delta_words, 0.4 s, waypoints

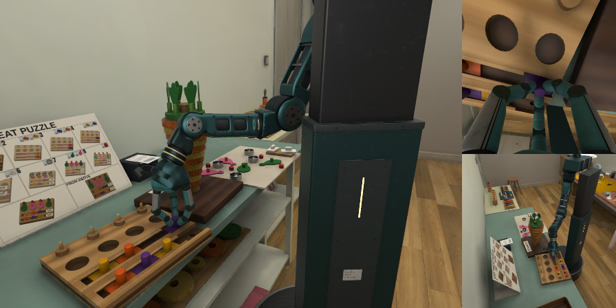R -156 378 651, 0 100 0, 75 0 66, 14, tips 0 -14 152, 15 8 152, -12 7 152. Base. Camera 1185, -1 30 95, 100 3 0

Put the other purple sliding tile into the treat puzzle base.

R left 32 near 45 close 13t500511494i486491492m515491491 B500500500
